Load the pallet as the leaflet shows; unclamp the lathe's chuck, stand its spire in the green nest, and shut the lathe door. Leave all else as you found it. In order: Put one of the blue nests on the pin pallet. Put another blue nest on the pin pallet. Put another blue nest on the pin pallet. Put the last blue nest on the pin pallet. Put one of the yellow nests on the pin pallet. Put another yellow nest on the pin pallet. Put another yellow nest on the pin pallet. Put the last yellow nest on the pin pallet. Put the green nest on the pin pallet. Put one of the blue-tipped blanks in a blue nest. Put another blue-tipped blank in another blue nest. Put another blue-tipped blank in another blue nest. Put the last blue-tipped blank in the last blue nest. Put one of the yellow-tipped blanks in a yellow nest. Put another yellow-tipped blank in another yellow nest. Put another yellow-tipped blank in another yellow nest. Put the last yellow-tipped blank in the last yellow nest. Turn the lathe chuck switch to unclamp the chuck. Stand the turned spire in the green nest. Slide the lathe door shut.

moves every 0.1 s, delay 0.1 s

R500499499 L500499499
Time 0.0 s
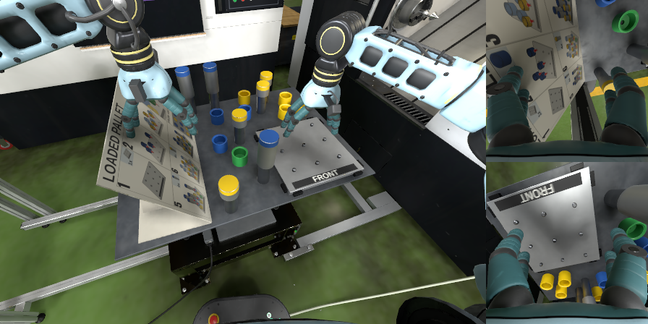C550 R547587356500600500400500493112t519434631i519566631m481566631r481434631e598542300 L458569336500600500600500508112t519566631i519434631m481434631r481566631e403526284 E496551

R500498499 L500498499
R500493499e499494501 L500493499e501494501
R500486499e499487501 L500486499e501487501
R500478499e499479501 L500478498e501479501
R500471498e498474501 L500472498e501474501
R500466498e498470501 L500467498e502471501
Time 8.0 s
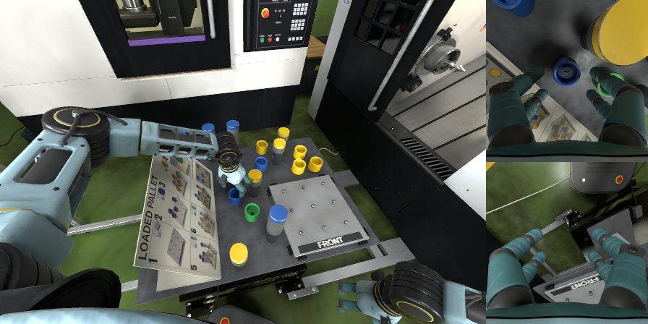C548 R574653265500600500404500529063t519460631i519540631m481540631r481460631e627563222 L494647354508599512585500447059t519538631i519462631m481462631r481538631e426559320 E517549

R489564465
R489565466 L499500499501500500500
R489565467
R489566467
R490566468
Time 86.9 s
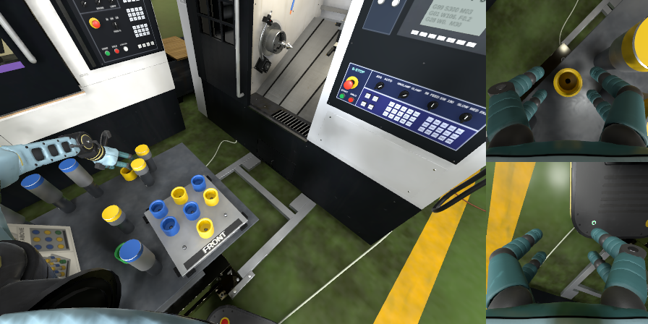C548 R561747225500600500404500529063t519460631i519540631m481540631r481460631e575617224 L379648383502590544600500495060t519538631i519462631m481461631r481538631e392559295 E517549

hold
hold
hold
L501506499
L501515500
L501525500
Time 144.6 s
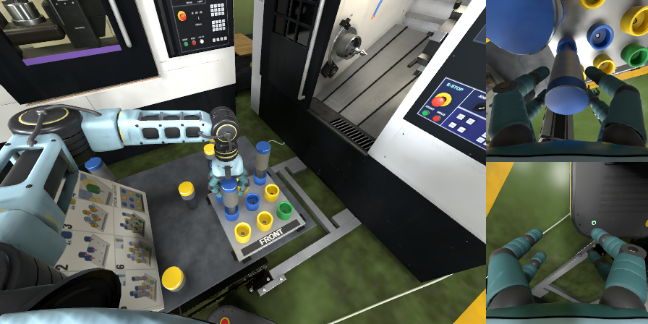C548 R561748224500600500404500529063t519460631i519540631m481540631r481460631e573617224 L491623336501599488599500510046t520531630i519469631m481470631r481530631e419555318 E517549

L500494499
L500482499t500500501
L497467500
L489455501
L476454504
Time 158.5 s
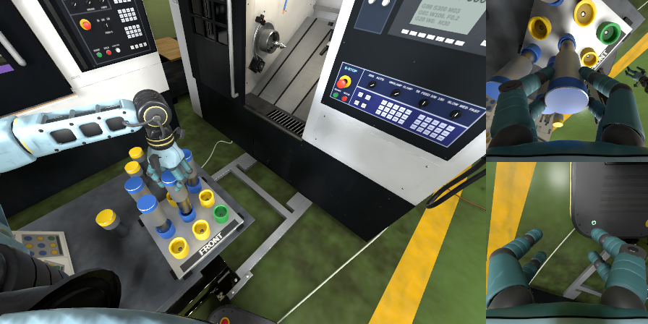C548 R561747224500600500404500529063t519460631i519540631m481540631r481460631e573617223 L452612334496599488596500471030t519523630i519477630m481477630r481523630e393551296 E517549

L501509499i502537480m502537479r502464481
L501513499i502537480m502537479r502464481
L501514499i502537480m502537480r502464481
L501515498i502537480m502537480r502464481
L501515498i502537480m502537480r502464481
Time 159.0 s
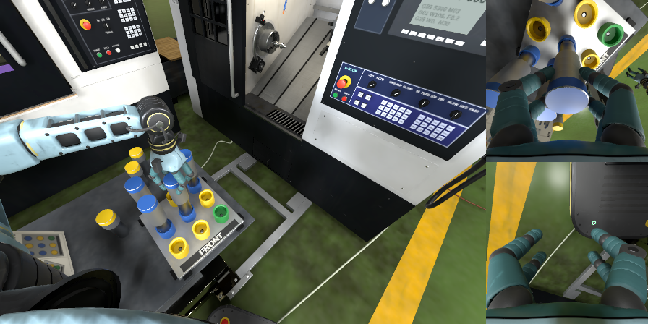C548 R561747224500600500404500529063t519460631i519540631m481540631r481460631e573617223 L452616335496599487596500471030t519523630i519477630m481477630r481523630e393552297 E517549

L501514499i502537480m502537480r502464481
L501511499i502537480m502537480r502464481
Li502537480m502537480r502464481
Li502537480m502537480r502464481
L501499498i502537480m502537480r502464481
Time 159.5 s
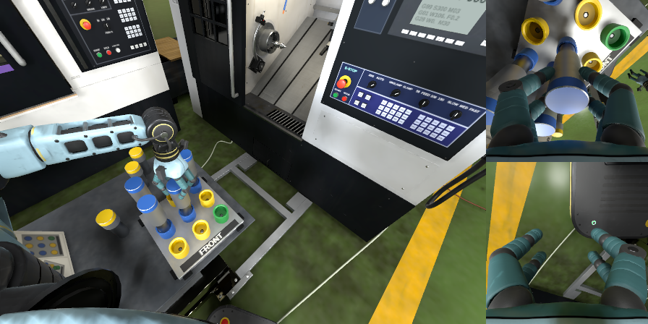C548 R561747224500600500404500529063t519460631i519540631m481540631r481460631e573617223 L452623335496599487596500471030t519523630i519477630m481477630r481523630e394554297 E517549

Li502537480m502537480r502464481
Li502537480m502537480r502464481
L500501498t499483494i502529486m502529486r502472487
L500500499t500494499i501511497m501511497r501490497
L500499499t500501500i500499500m500499500r500501500
Lt500503500i500497500m500497500r500503500
Lt500505500i500495500m500495500r500504500
Lt499514500i500487500m500486500r500514500
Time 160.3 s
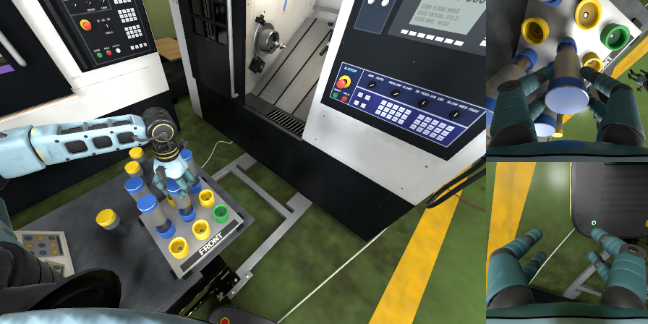C548 R561748225500600500404500529063t519460631i519540631m481540631r481460631e573617224 L452623335496599488596500471034t519525630i519474631m481475630r481525630e393554298 E517549

L501499498t499514500i500486500m500486500r500515500
Lt499509500i500491500m500491500r500510500
Lt500502500r500503500
L500493499
L500482499
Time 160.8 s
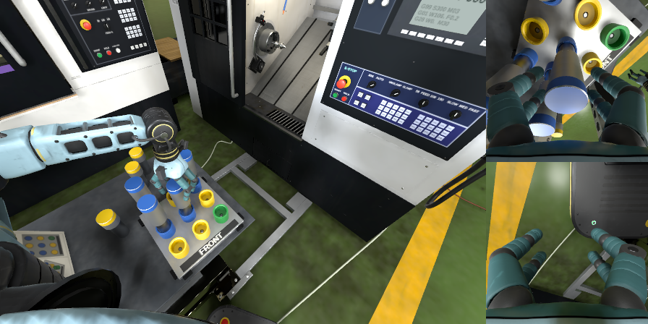C548 R561748225500600500404500529063t519460631i519540631m481540631r481460631e573617224 L452623335496599488596500471061t518539631i519462631m481462631r481539630e393554298 E517549

L496468502
L489454506501498500500
L477453514502497500500
L463462523502495499500
L451480530503493499500
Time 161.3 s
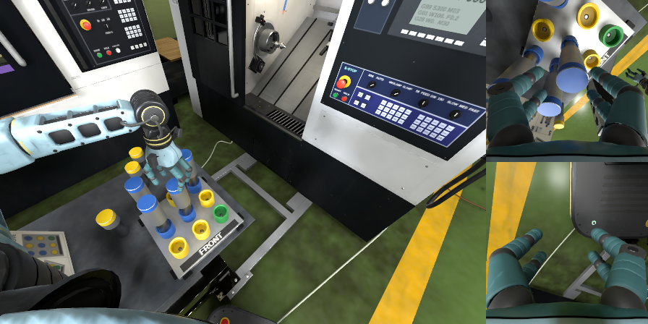C548 R561748225500600500404500529063t519460631i519540631m481540631r481460631e573617224 L449610337496599489596500473060t519538631i519462631m481462631r481538631e391551295 E517549

L445496535503492499500
L443509536504492500500
L443518536504492500500
L444524535505493500500
L445527534505493500500
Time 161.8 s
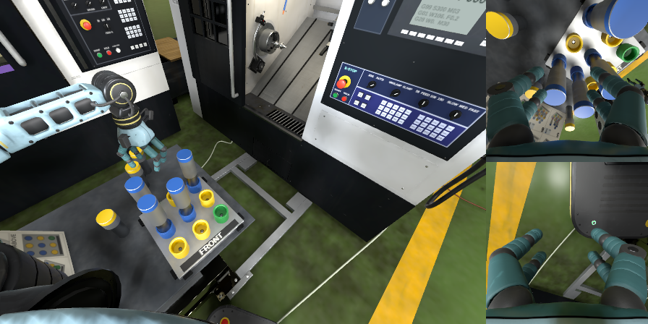C548 R561747225500600500404500529063t519460631i519540631m481540631r481460631e573617224 L431607349499600492598499482060t519538631i519462631m481462631r481538631e388551290 E517549

L446529533505493501500
L447531532505493501500
L452531530505493501500e507505512
L458530527504494501500e510504514
L467528520504495501500
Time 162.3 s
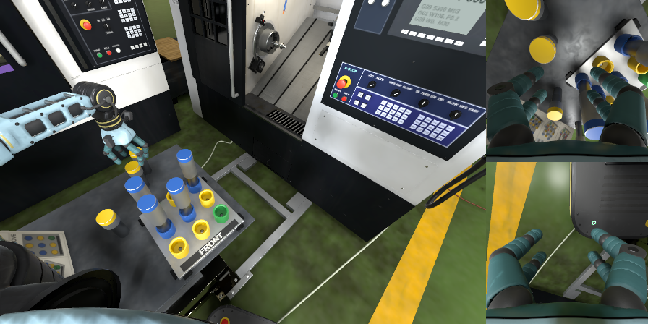C548 R561747225500600500404500529063t519460631i519540631m481540631r481460631e573617224 L407620364501600497600499493060t519538631i519462631m481462631r481538631e390553292 E517549

L478524514
L487518507
hold
hold
L500501499
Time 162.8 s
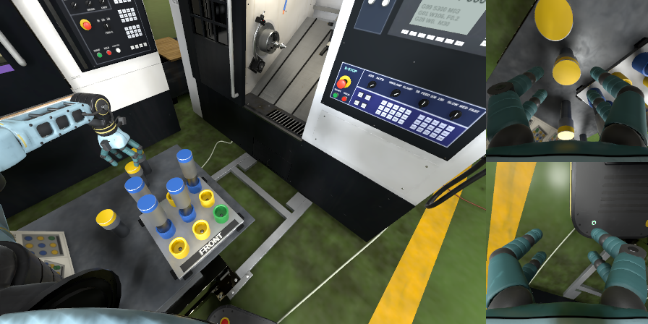C548 R561748224500600500404500529063t519460631i519540631m481540631r481460631e573617224 L398629370501600500600499497060t519538631i519462631m481462631r481538631e393555296 E517549

L501500499
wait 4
L501498499
hold
hold
L501506499
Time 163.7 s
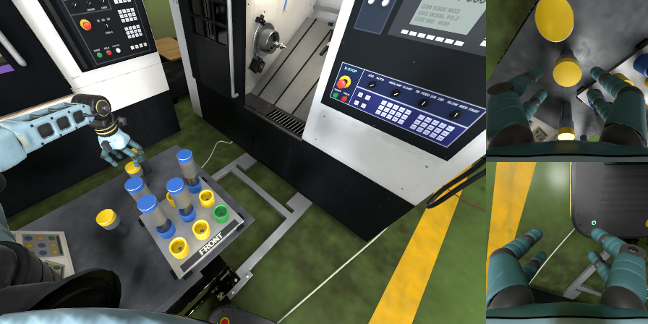C548 R561748225500600500404500529063t519460631i519540631m481540631r481460631e573617224 L398630371500600500600500497060t519538631i519462631m481462631r481538631e393555296 E517549

L501514500500499500500
L501525499
L501531499
L501531499
L500525499
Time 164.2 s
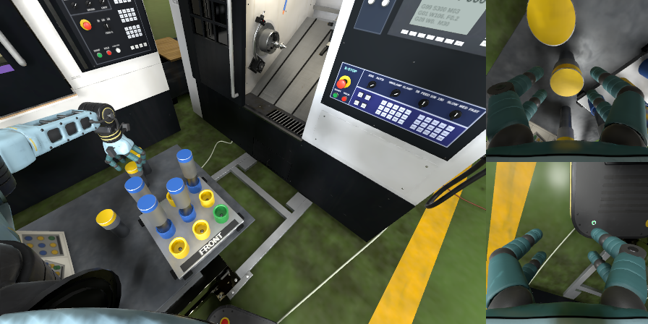C548 R561748225500600500404500529063t519460631i519540631m481540631r481460631e573617224 L398638371500600500600500498060t519538631i519462631m481462631r481538631e394557298 E517549

L501515498
L500507498
hold
hold
hold
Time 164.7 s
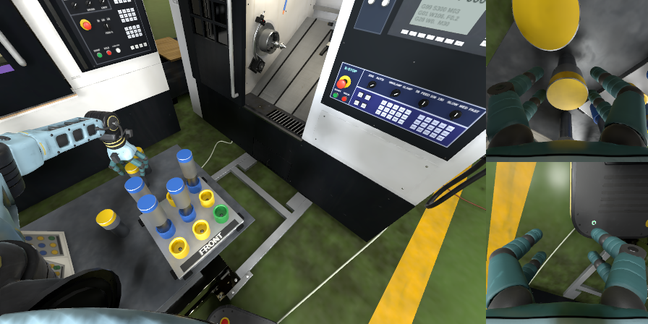C548 R561748225500600500404500529063t519460631i519540631m481540631r481460631e573617224 L398643371500600500600500498060t519538631i519462631m481462631r481538631e396559300 E517549

L501499499t500494500i500506500m500506500r500494500
Lt500488500i500512500m500512500r500488500
Lt500488500i500512500m500512500r500488500
Lt500488500i500512500m500512500r500488500
Lt500490500i500512500m500511500r500489500
Lt500494499i500510498m500510498r500490498
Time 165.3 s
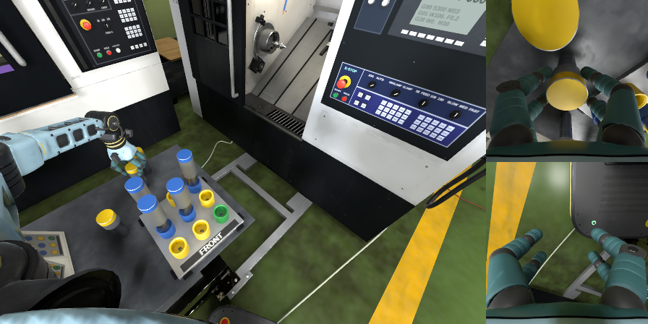C548 R561748225500600500404500529063t519460631i519540631m481540631r481460631e573617224 L398643371500600500600500498034t519525631i519474631m481474631r481526631e396559300 E517549

Lt500485495i500524491m500525491r500475491
Lt500476489i500536481m500538481r500462481
Lt500476488i500537480m500539479r500462479
Lt499477490m500538480r500462480
Lt499479490i500535481
hold
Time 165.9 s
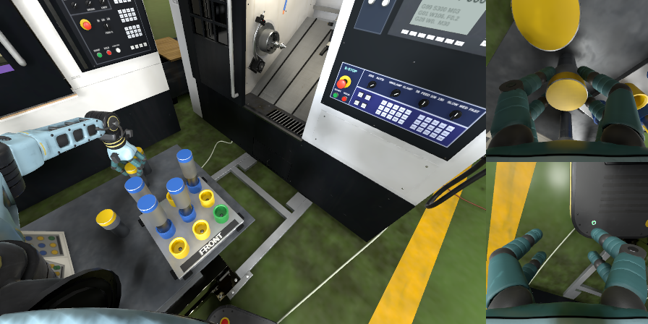C548 R561748224500600500404500529063t519460631i519540631m481540631r481460631e573617224 L398643371500600500600500498027t520521629i519478630m481476631r481524631e396559300 E517549

hold
L501487499
L502475498
L509459495
L518449489
L533450481
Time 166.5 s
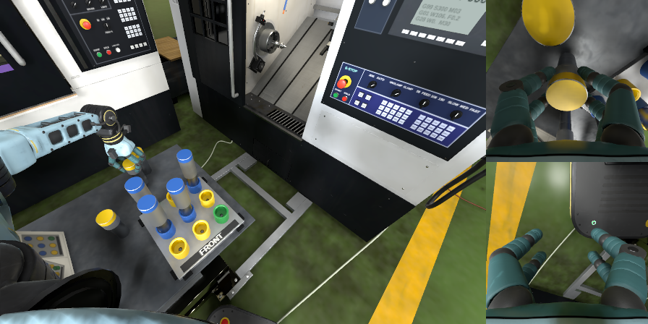C548 R561747224500600500404500529063t519460631i519540631m481540631r481460631e573617223 L399636370500600500600500498027t520521629i519478630m481476631r481524631e394557297 E517549

L546457475
L555467470
L559473469
L560479468499501500500
L560484468
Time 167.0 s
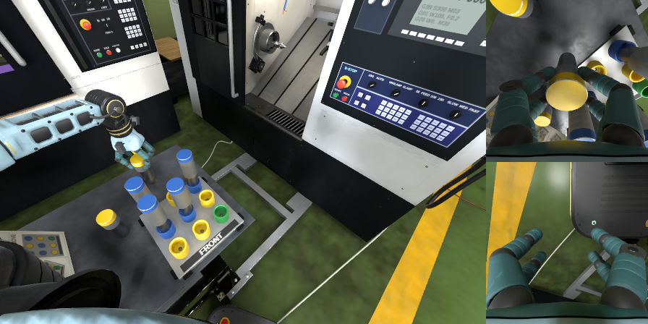C548 R561748224500600500404500529063t519460631i519540631m481540631r481460631e573617224 L417622361500600501600500498027t520521629i519478630m481476631r481524631e389553291 E517549

L554494470
L546504474
L531512482
L519515490
L508512495
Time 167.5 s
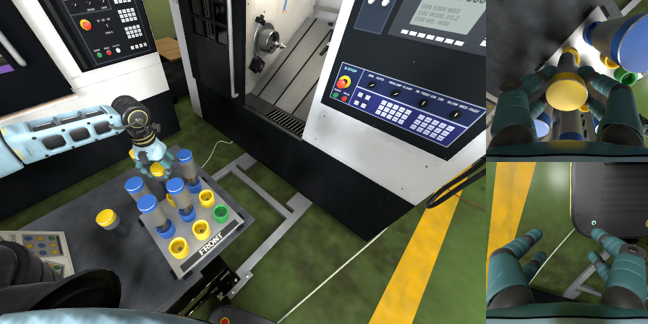C548 R561748224500600500404500529063t519460631i519540631m481540631r481460631e573617224 L436622351499600500600501497027t520521629i519478630m481476631r481524631e389553292 E517549

L503505497500500499500
Lt499479492m501538480r501463480
hold
hold
L501498499
L502500499
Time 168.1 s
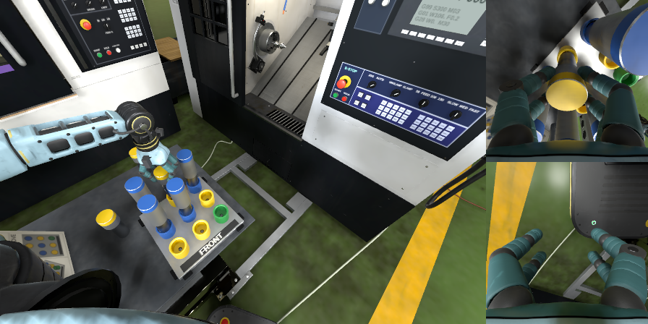C548 R561748224500600500404500529063t519460631i519540631m481540631r481460631e573617224 L437625350500600500600500497027t520521629i519478630m481476631r481524631e390554292 E517549

L502505499499500501500e503499506
L502510499498500501500e505501507
L502513499e505501507
L501516499i501535481m501538479r501462479
L501517499i501535481m501538479r501462479
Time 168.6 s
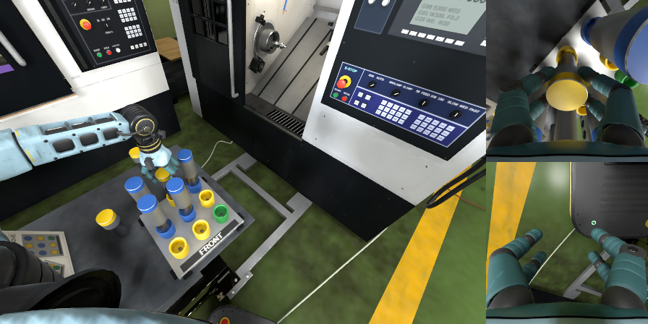C548 R561747224500600500404500529063t519460631i519540631m481540631r481460631e573617224 L437628351499600498600500497027t520521629i519478630m481476631r481524631e391554294 E517549

L501517498i501535481m501538479r501462479
L501516498i501535481m501538479r501462479
L501512498i501535481m501538479r501462479
L501507498i501535481m501538479r501462479
Li501535481m501538479r501462479
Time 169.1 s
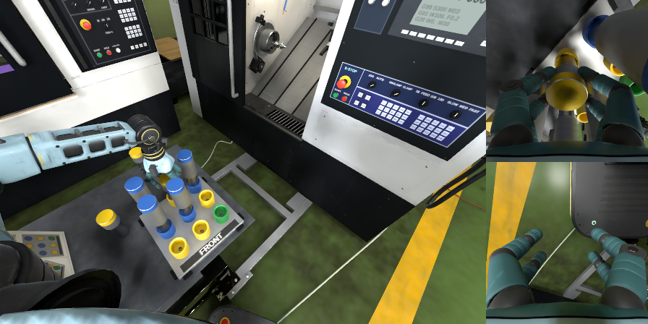C548 R561748224500600500404500529063t519460631i519540631m481540631r481460631e573617223 L437636351499600498600501497027t520521629i519478630m481476630r481524631e392556295 E517549

Lt498480492i501535482m501538480r501463480
Li501535482m501538480r501463480
Li502535482m502538480r502463480
L500501499t499484495i501527488m501530487r501470487
Lt500495499i500510497m500511497r500489497
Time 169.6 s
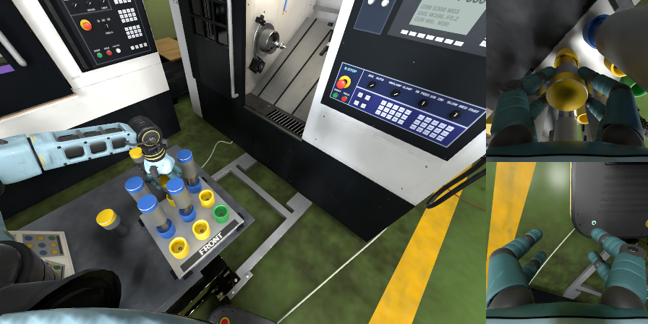C548 R561748225500600500404500529063t519460631i519540631m481540631r481460631e573617224 L437636351499600498600501497028t519522630i519477630m481476631r481524631e392556296 E517549

L500500499t500501500i500499500m500499500r500501500
Lt500503500i500497500m500497500r500503500
Lt500505500i500495500m500496500r500505500
Lt500515500i500486500m500487500r500513500
Lt499515501i500485500m500485500r500514500
Lt499510501i500490500m500491500r500509500
Li500496500m500497500r500503500
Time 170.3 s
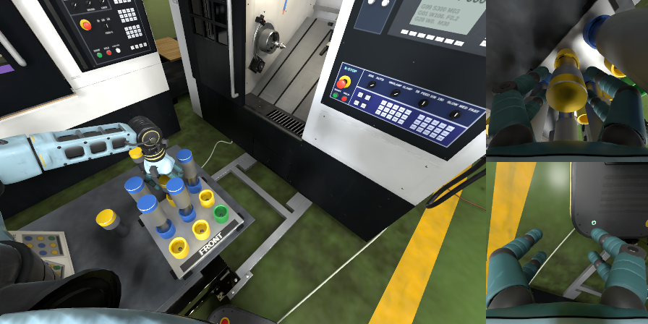C548 R561748225500600500404500529063t519460631i519540631m481540631r481460631e573617224 L437636351499600498600501497053t519535630i519466631m481464631r481535631e392556296 E517549

Lm500501500
L501497499t500499500r500499500
L501487499
L501474499
L501457499
L499446500
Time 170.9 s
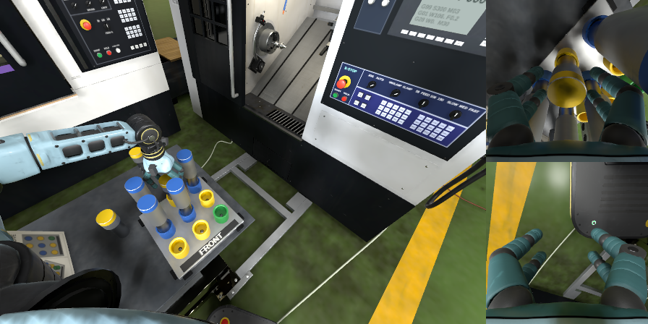C548 R561748224500600500404500529063t519460631i519540631m481540631r481460631e573617224 L437635351499600498600501497060t518538631i519462631m481461631r481538631e392555295 E517549

L491443507501498500500
L481450516502495500500
L468467528503491500500
L458485537504489500500
L452500542505487501500
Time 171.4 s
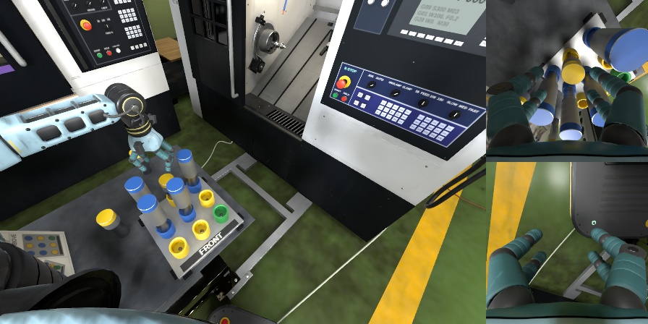C548 R561748225500600500404500529063t519460631i519540631m481540631r481460631e573617224 L432614355500600500600500501060t518538631i519462631m481462631r481538631e389552292 E517549

L449509544506487501500
L449514544506486502500
L449517544506487502500e512502517
L451519544507487502500
L452520542507487502500
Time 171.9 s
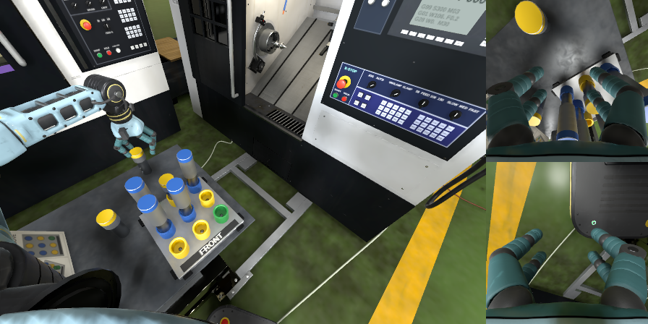C548 R561748225500600500404500529063t519460631i519540631m481540631r481460631e573617224 L415616371499600506598500518060t518538631i519462631m481462631r481538631e393553296 E517549

L457522538507489503500
L464523531506491503500
L474522522504493502500
L484519514503495502500
L492513507
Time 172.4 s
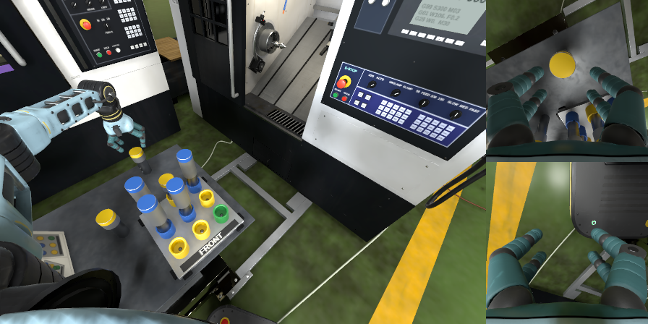C548 R561747224500600500404500529063t519460631i519540631m481540631r481460631e574617224 L396625388496599512594499534060t518538631i519462631m481462631r481538631e402556306 E517549

hold
hold
hold
hold
L500506499501500500500
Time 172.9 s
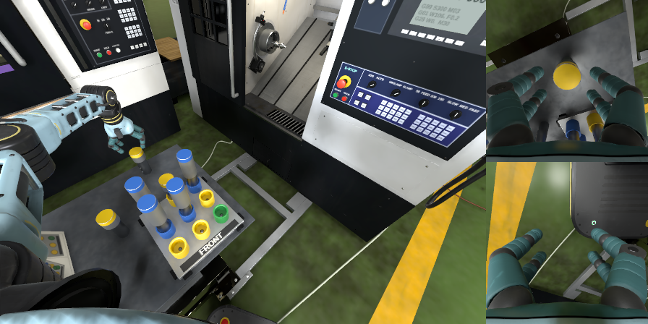C548 R561747224500600500404500529063t519460631i519540631m481540631r481460631e573617224 L394629390495599513593500536060t518538631i519462631m481462631r481538631e404558308 E517549

L500515498
L501526498501501500500
L501532498
L501531499
L501526499
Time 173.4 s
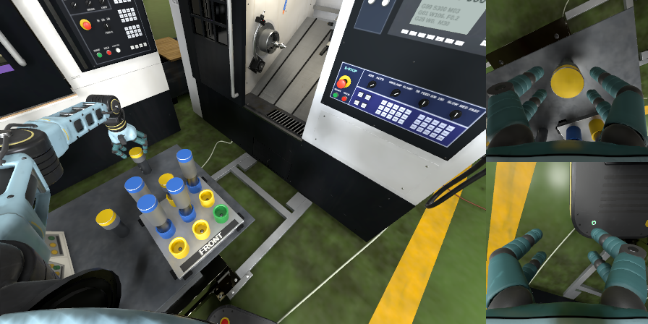C548 R561747224500600500404500529063t519460631i519540631m481540631r481460631e573617224 L394637390495599514594500535060t518538631i519462631m481462631r481538631e406561309 E517549

L500516498
hold
hold
hold
L501499499
hold
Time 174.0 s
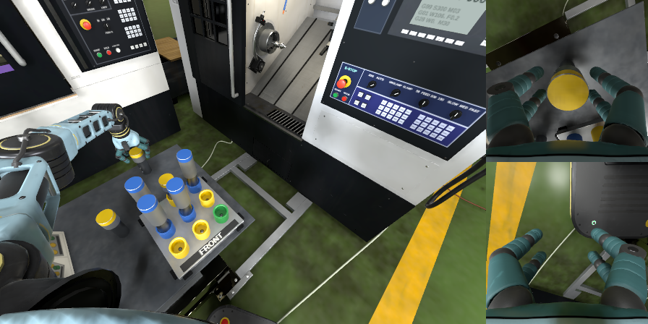C548 R561747224500600500404500529063t519460631i519540631m481540631r481460631e573617224 L394643390495599514594500535060t518538631i519462631m481462631r481538631e409564310 E517549

hold
hold
Lt500488500i500512500m500512500r500488500
hold
Lt500488500i500512500m500512500r500488500
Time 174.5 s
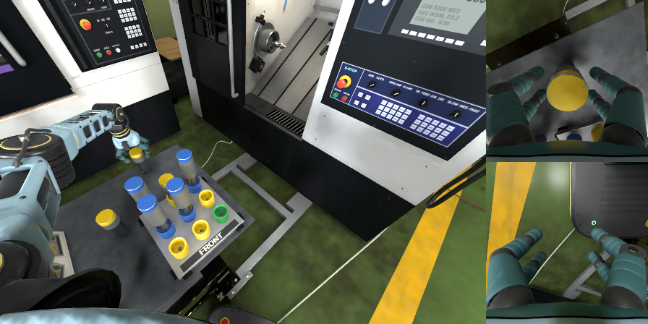C548 R561747224500600500404500529063t519460631i519540631m481540631r481460631e573617224 L394643390495599514594500535056t518535631i519463631m481463631r481536631e409564310 E517549

Lt500489500i500512500m500512500r500488500
Lt500495500i500510500m500510500r500496500
Lt500496499i500506499m500508498r500493498
Lt500486495i500520493m500523492r500477492
Lt500480492i500527488m500530487r500469487
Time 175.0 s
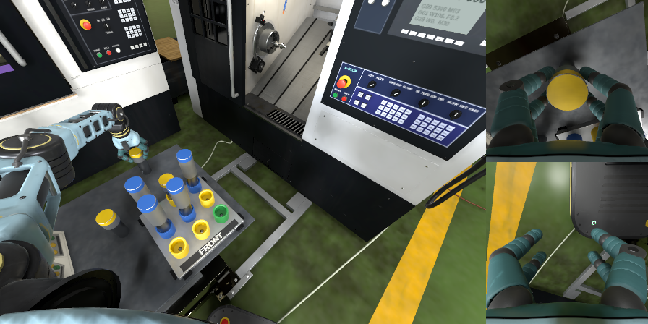C548 R561747224500600500404500529063t519460631i519540631m481540631r481460631e573617224 L394643390495599514594500535031t519524631i519476631m481474632r481526631e409564310 E517549

hold
Lt500483493i500525489
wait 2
L501486499
L501473498501499500500
L505455492501497500500t499483494i500527488m500531486r500469487
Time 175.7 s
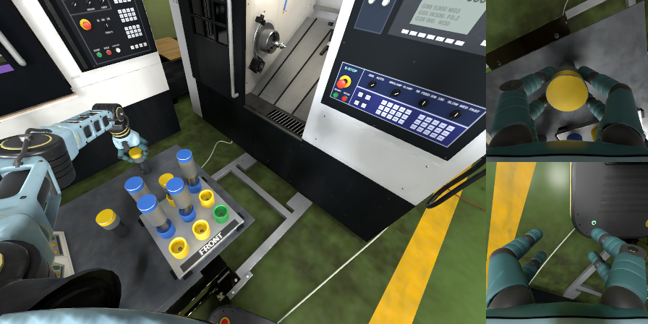C548 R561747224500600500404500529063t519460631i519540631m481540631r481460631e574617223 L394643390495599514594500535027t519521630i519478630m481475631r481525631e409564310 E517549

L509442483501494500500t499480492i500530485m500535483r500465483
L518439471500489500500t499478491i500534483m500538480r500462481
L525441462500484500500t499477490i500535481m500540478r500460479
L532447456499481499500
L537452454499479499500
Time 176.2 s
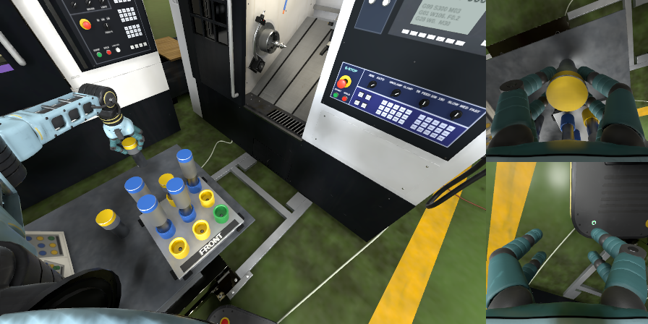C548 R561747224500600500404500529063t519460631i519540631m481540631r481460631e574617223 L398623383493599514590500544026t519521630i519478630m481476631r481525631e396554300 E517549

L541455454499477499500
L545456456499476499500
L548457459499475499500
L551459461498475499500
L553460465498475499500
